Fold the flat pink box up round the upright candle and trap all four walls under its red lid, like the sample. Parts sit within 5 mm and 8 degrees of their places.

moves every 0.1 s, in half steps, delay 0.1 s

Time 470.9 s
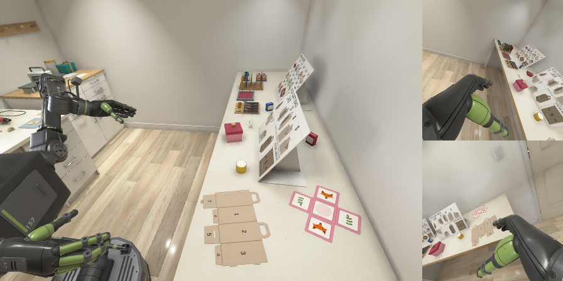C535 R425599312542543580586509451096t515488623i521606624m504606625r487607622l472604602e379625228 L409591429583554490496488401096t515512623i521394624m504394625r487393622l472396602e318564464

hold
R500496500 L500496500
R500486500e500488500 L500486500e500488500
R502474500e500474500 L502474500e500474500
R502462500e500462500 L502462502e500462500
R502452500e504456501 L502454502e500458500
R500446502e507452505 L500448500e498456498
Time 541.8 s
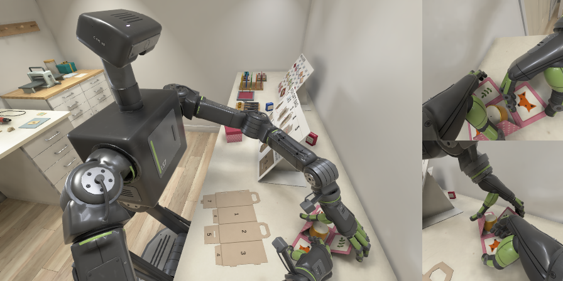C535 R561653324501573568596480520052t515513624i521580625m504580625r488581621l473583609e469612255 L579650327491599510431487571096t515536606i521370607m504369608r487369604l469375583e537599411

L490494515495500497500
L488494514493500493500
L488496514493500491500
Rr497502501 L486498514491500491500e499506536
L486498514491500493500m500502501r500505505l501504505
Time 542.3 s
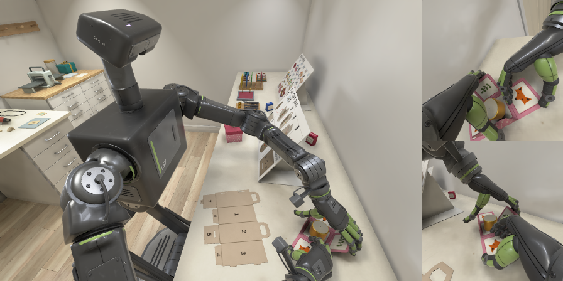C535 R561653324501573569596480520052t515513624i521580625m504580625r488581621l473583609e469612255 L576650330496600505430493572096t515536607i521370607m504369608r487369604l469375583e537601419

L491496511493500495500t500495503i500504502r500506506l502505506
L497496505
Rr498503501 L498494500t500495503
L500494500i500501501r500502501
Rr498503502 L500492502
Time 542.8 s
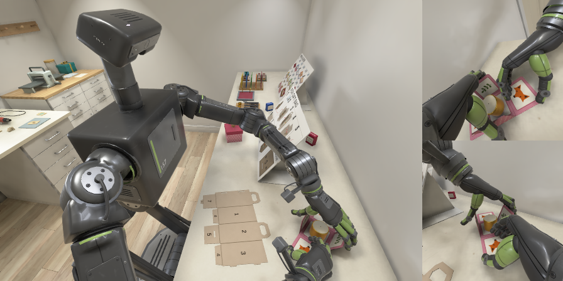C535 R561653324501573568596480520052t515513624i521580625m504580625r487581621l473583609e469612255 L574649332500600500430500572096t515532609i521373608m504371609r488374610l471380589e537602424

L500492502t500499501m500501500
Lt500498502i500501501r500501501
L498496502t500497502i500502501m500502501
Lt500498503i500508507m500509508r500511508l501508508
Rr497504500 Lt500493506i500509508m500510509r500513509l501509508
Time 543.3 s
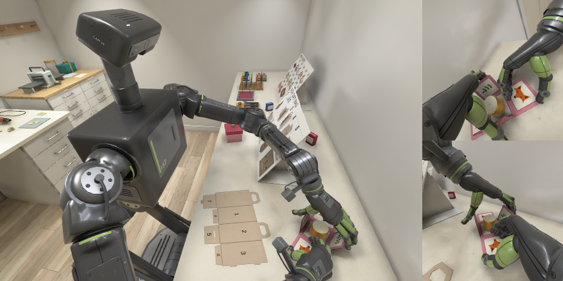C535 R561653324501573568596480520052t515513624i521580625m504580625r488580622l473583609e469612255 L574648332500600500430500572096t515530611i521374609m504372609r488376611l471380589e537602424

L500498502t500493506i500509508m500510509r500505503l501510509
Lt500493505i500511508m500512508r500495496l500501501
Lt500495503i500507505m500510506
Lt500495502i500507504m500506503
Lt500494503i500500499m500503501
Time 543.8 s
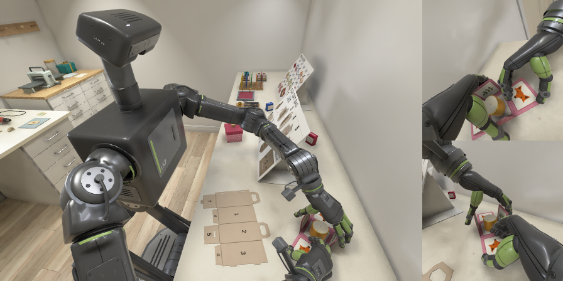C535 R561653324501573568596480520052t515513624i521580625m504580625r488581622l473583609e469612255 L575647332500600500430500572096t515521619i521387621m504389623r487380614l472388597e537601424

Lt500497501i500507503r500501501
Lt500491502i500512504m500505501r500502501l500501500
Lt500494500i500511504m500504501
Lt500494501i500509503m500505502r500502501
Lt500493502i500507502m500506502l500502502
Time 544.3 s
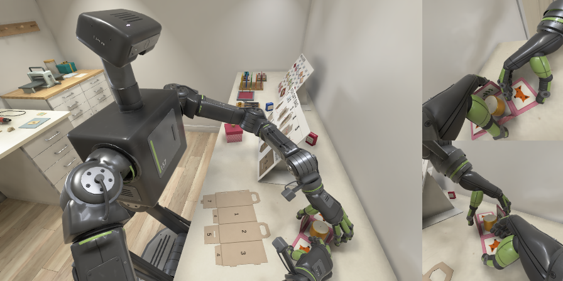C535 R561653324501573568596480520052t515513624i521580625m504580625r488581621l473583609e469612255 L574647332500600500430499572096t515511621i521399625m504394624r488380613l472388596e537602424

Lt500493503
Lt500498501i500502500m500503500
Rr496504501 Lt500503500
Lt500505499i500490497m500494499
Lt500505499i500490497m500493499
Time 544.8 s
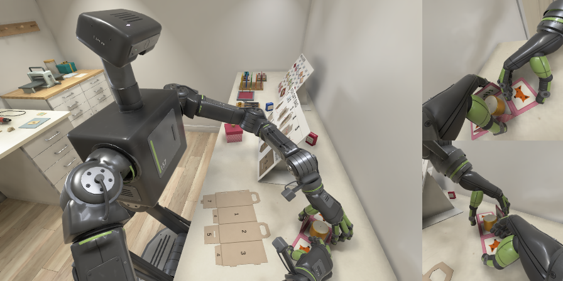C535 R561653324501573568596480520052t515513624i521580625m504580625r488581621l473583609e469612255 L574647332500600500430499572089t515506623i521405627m504400626r488381614l472390598e537602424

Rr497504501 Lt500504499
Lt500503499i500496499m500497499
Lt500503500
Lt500499500i500501500
Lt500494502i500512503m500509501
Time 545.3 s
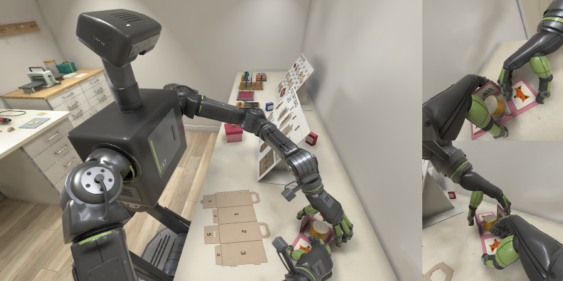C535 R561653324501573568596480520052t515513624i521580625m504580625r487581622l473583609e469612255 L574647332500600500430500572096t515513622i521393624m504393624r488381614l472390598e537602424

Lt501495501i500511502m500508501
L500494502t500491502i500505502m500504501r500501500
L500490502t500492501i500506501m500504500
L500484502t500486502i500507502m500505501r500501501
L500484502t500487501i500509501m500506500
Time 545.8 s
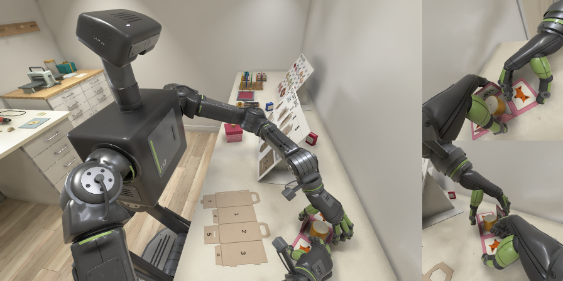C535 R561653324501573568596480520052t515513624i521580625m504580625r487581622l473583609e469612255 L575647332500600500430500572088t515504624i521403626m504399625r488382614l472390598e537601424

L500484500t500484503i500509500m500508500
Rr498504501 L500488500t500492502i500510498m500508499r500501501
Lt500500501i500506498
L500496502t500507499i500501499m500502500
Lt500503499i500501499m500502500r500501501
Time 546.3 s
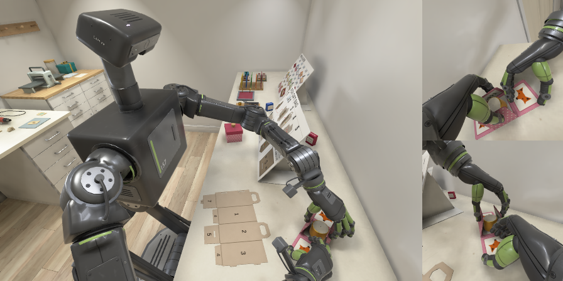C535 R561653324501573568596480520052t515513624i521580625m504580625r487581622l473583609e469612255 L575644332500600500430499572060t515490627i521417626m504411625r488383616l472390598e538600424

Lt500493500i500504500m500503500r500502501
R498502498t500493500i500507500m500507500r497512500l500506500 Lt501488500i500507500m500504500r500503501
R497476492t500481500i500519500m500519500r497523499l499516496 Lt501488500i500506500m500504500r500503501
R494444485t500473497i500529496m500528498r497538493l500519493 Lt501488498i500508499m500506500
R485418478t500470492i500534488m500531492r501532489l500526484 Lt500490498i500509499m500507500
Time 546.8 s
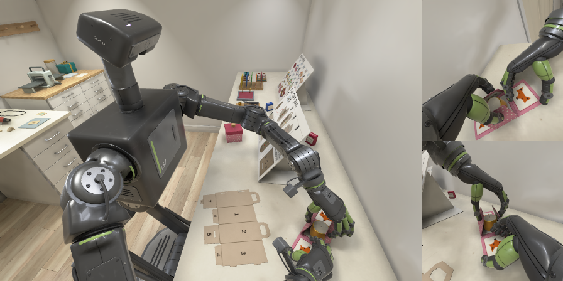C535 R560652323500573568596481520066t515507625i521588626m504587625r485592622l472590609e469611254 L575644332499600500430499572051t516485626i521422626m504415625r488386617l472390598e538600424

R474410473t501470486i500532482m500530485r503527484l497527478 Lt500491497i500510498m500508499
R470408474t499476484i500525482r503513489e475450467 Lt500488496i500517497m500514498
R470410476t497486489i500512491m500513491e476452471 Lt500487496
R472412475t499494494i500503497m500506495r500502497l499505494e474456475 Lm500509500
R472412475l499504496e473460477 Lt501487497i499511498
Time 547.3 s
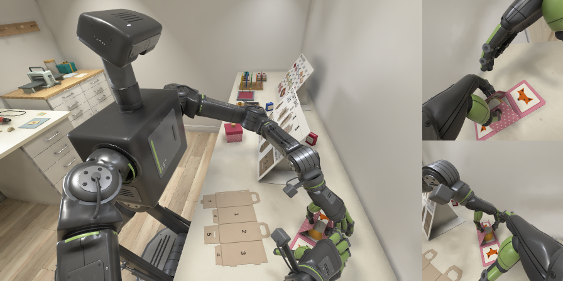C535 R555630316500573568596481520096t515465608i521631606m504627611r487630606l470621588e463598245 L575644332500600500430499572033t515478624i521430625m504430624r488387617l472390598e538600424

R473422477r500501499e473466481 Lt501492499i499508499m500502501
R477436483t501500499e480472487 Lt501496499i500506499m500501500r500499500
R489462491 Lt501498500i500505499m499500500
Lt501500500i500504499
Lt501501500i500503500
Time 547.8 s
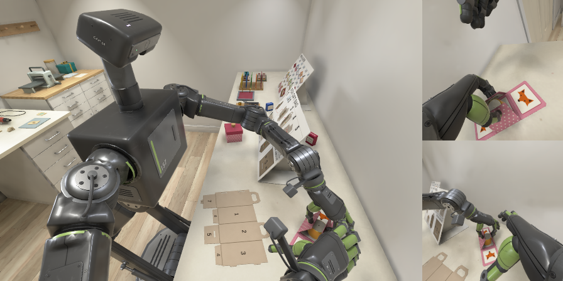C535 R549612310500573568596481520096t515464606i521630607m504630608r487631605l469625583e457590241 L575644332500600500430500572034t515480624i521431625m504431625r488386617l472390598e538600424

Lt501497500m501500500
Lt502489499i499506499m501502500r500501501
Lt502481496i499510497m501504498r500502501
Lt502481496r500503501
Lt502481496i500512497m500506499r500503501
R498498502 Li500513497m500506499
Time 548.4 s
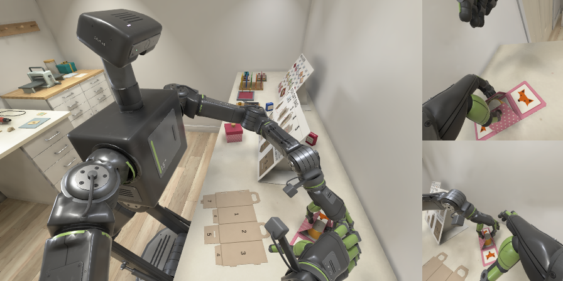C535 R549612310500573568596482520096t515464606i521630607m504630608r487631605l469625583e457590241 L575644332499600500430499572032t515479624i521431625m504431624r488388618l472390598e538600424

hold
Li499514497m500507498
hold
R499502504t500505505i500493506m500493506r500492506l502495506
R503516506t500512510i500488510m500488510r500487510l503491510
R505532509i500488509r500488510
R509542509500498500500t500509507i500488509m500488509r500489508l501490509
R509548509t500506504i500488508m500488508r500488508l500489509
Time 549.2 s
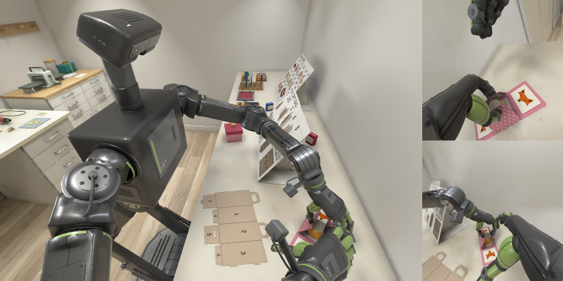C535 R550616311500573568596482520096t515473614i521620615m504620617r487620613l472618592e458591242 L575643332500600500430500572032t515479624i521432626m504432625r488390619l472390598e538600424

R510550511i500489507m500488507r500487506l500489508
R510548511t500504502i500486506m500487504r500488504l500490507
R510548511t500505502i500486503m500488501r500488501l500490506
R510548511500498498500t500507504i500489501m500488500r500487500
R510550511t500508504i500488500m500488500r500487500l501493504
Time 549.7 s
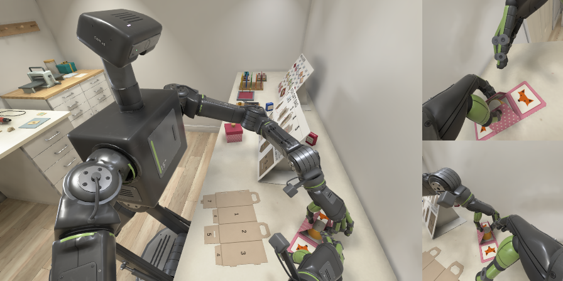C535 R553629313499573568596482521096t515481619i521601625m504602625r488602621l472602603e461598245 L575643332500600500430499572032t515479624i521432626m504432625r488390619l472390598e538600424

R510548513t500511504i500488500m500487500r500487500l501490504
R508540515t500513502i500487500m500488500r500487500l500490503
R509534519t500510501i500495500m500494500r500494500l500491502
R509526521t500513500i500495500m500495500r500495500l500493501
R509522523t500512500m500496500l500495500e522508513
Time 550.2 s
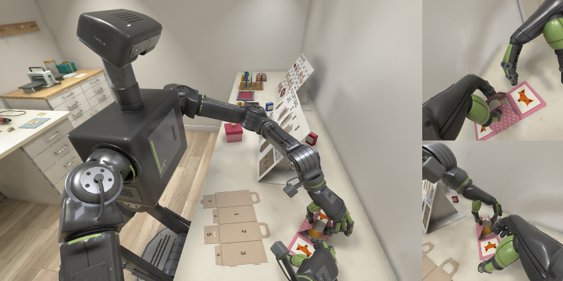C535 R556642316499573569596481522072t515497624i521583625m504584625r488583621l472588609e464605249 L575643332500600500430499572032t515479624i521432626m504432625r488390619l472390598e538600424

R509518523t500513500
R511516525t500503500i500498500
R509516525t500508500i500494500m500497500
R507514525500498500500t500503500i500498500m500499500
R505514520t500512499i500495499m500497499
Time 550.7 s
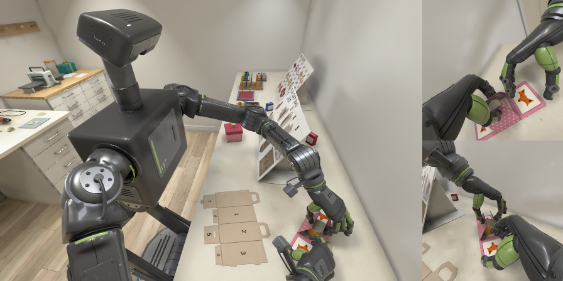C535 R559647322499573568596481522055t515510624i521579625m504580625r488581621l473583609e468608252 L575643332500600500430499572032t515479624i521432626m504432625r488390619l472390598e538600424

R504514514t500501500i500503500m500502500
R501514506
R501514504m500502501
R498518502
R498520502t500499500 Lt502487497i500510497m500505498
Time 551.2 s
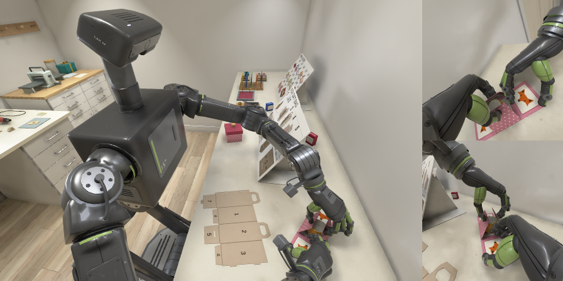C535 R560652325498573569595481523051t515514624i521580625m504580625r488581621l473583609e470611255 L575643332500600500430499572032t515479624i521432626m504432625r488390619l472390598e538600424

L497500505t500496499i500503499m500501499
L495500505t500501500i500499500m500499500r500499499l500499499
R496506503498500502500 L493500507t500504500i500497500m500497500r500496498l500496497
Rr498501501 L493500507i500497500m500497500r500498499l500498499
Rt499499500 L493500507r500502501l500502502
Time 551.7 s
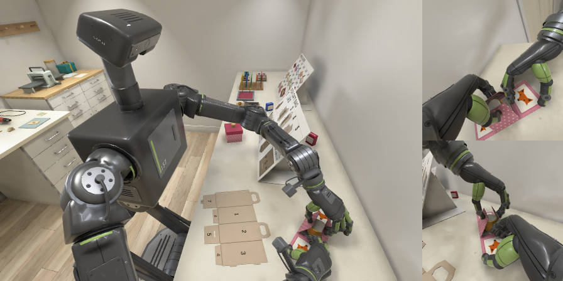C535 R560654325499573569595480523051t516514624i521580625m504580626r489580621l473583609e470612255 L574644332500600500430500572036t515481624i521430626m504430625r488388618l472389597e538600425

L495498507r500507504l500507505
Lr500509504l499505504
Rr498501501 Lr500510503l500507504
Rr497501501 Li500501500r500510501l500507504
Rt499499500 Lr500509500l501508504
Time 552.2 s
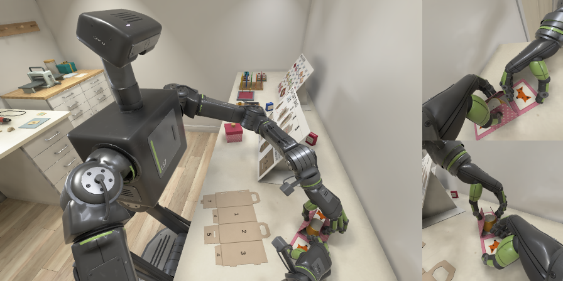C535 R560654325499573568595480523051t515514624i521580625m504580626r488580621l473583609e470612255 L573644333500600500430499572041t515484624i521427626m504427625r488396622l472395602e537600426

Rr497502501 Lt500498500i500503499r500505500l500502501
Li500502499r500511500l500503502
L500498500t500491500m500505500r500512500
L502498498t500490500r500511500
Li499500500m500505500r499511500l500505502
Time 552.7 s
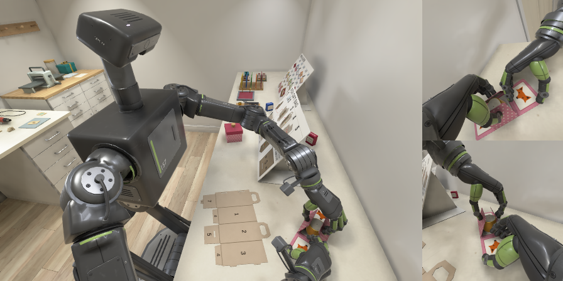C535 R560653325499573568595480523052t515513624i521580625m504580626r488580621l473583609e470612255 L573644333499600500430499572038t515482624i521428625m504428625r488412622l472402606e538600426

Lt500498499i500502499m500501499r499519500l500516503
Lt501490498i500507499m500503499l500527503
Lt502482495i500510498m501505498l500523501
R498500500t500493500i500507500m500507500r497510501l500506500 Lt502480495
R493468493t500481500i500519500m500519500r497525500l500517496 Lt502479495i500510498m500507498r501504499l500506500
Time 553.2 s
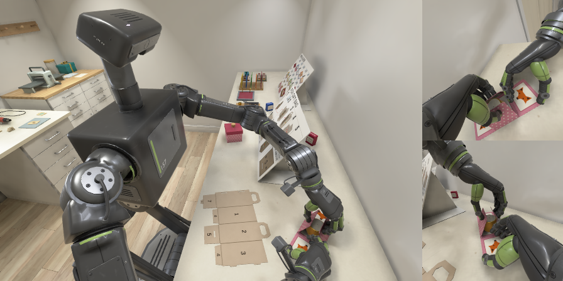C535 R560653325499573568595480523052t515513624i521580625m504580626r488580621l473583609e470612255 L574644333500600500430500572033t515479624i521431625m504430625r487432622l472428610e538600425

R485432490t501473497i500524498m500528498r497539495l501519493 Lm500507498
R468404500t501470492i500534488m500532491r501533489l500525486e482442460 Lt501480495i500511498l500503500
R449400513t501470486i500532482m500531484r503526483l497526479e476436459
R442396516t498477485m500524484
R446400507i500512490m500513490
